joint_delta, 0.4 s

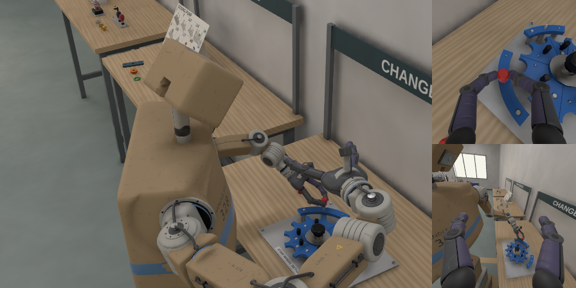R joints 106 56 -95 108 4 55 -167, 321 -85 638, -29 95 -7, 96 29 2, 126, tips 0 -74 146, 0 74 147. L joints -7 32 16 82 -51 -13 111, 419 410 97, 70 -32 -64, -41 -91 0, 16, tips 0 15 146, 0 -17 146. Torso joints 734. Base. Camera 144 -1128 1365, -4 84 -55, 100 0 -7

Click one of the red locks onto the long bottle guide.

R500501500501500499500500 L500498498494504503494485t500492497i500512496 B500500500
